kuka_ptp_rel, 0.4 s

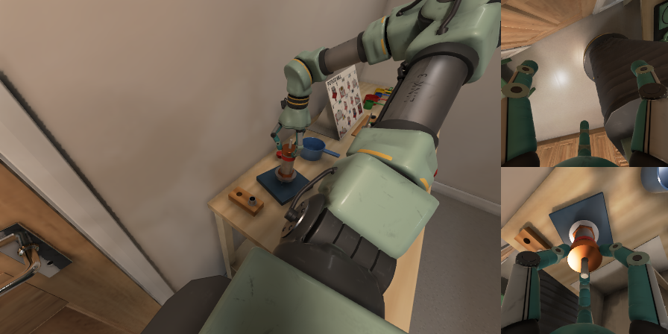R joints 21 128 -48 110 -80 73 -46, 228 -593 177, 0 0 -100, -96 -27 1, 48, tips 0 -33 146, 28 17 146, -26 16 146. L joints 159 18 -142 141 149 -48 171, 283 136 222, 0 0 -100, 0 -100 0, 142, tips 0 82 147, 71 -41 147, -71 -41 147. Torso joints 308. Base. Head -59 41. Camera 67 -75 551, 39 -64 -66, -85 -52 0

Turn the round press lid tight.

R: PTP_REL {A1 -1.87, A2 0.84, A3 -0.11, A4 -0.46, A5 2.56, A6 -1.70, A7 41.84}
R: GRIP(33.5)
R: SET_index({index_x 0.3, index_y -0.9, index_z -1.4})
